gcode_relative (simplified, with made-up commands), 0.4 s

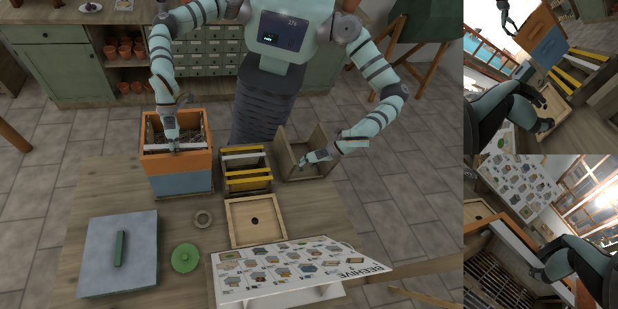R 641 -202 349, 2 0 -100, 88 47 2, 15, tips 13 26 104, 17 53 105, 3 53 105. L 488 260 265, 0 0 -100, -49 87 0, 31, tips 12 -18 104, 18 -61 105, 4 -61 105. Base. Camera 1032 82 985, -56 -12 -82, -33 94 8

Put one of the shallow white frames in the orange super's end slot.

T1 G91 G1 X-0.4 Y-0.2 Z-0.9 A0.0 B0.0 C0.0 S13.3
T1 M100 (thumb) -0.9 -15.6 4.7
T1 M100 (index) 0.4 10.7 3.0
T1 M100 (middle) -0.2 4.4 0.7
T2 G91 G1 X0.3 Y0.0 Z-0.2 A0.0 B0.0 C0.0 S30.8
